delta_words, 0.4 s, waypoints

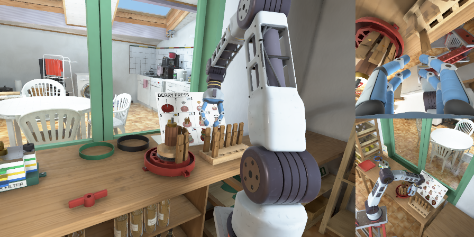R 162 248 832, -4 91 -42, 99 0 -10, 18, tips 19 -17 147, 18 17 147, -18 17 147, -18 -17 146. Camera 437, 2 28 96, 100 -7 0

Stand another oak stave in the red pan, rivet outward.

R right 17 down 12 near 5 cw 40 close 1t500500501i500500501m500500499r500500500
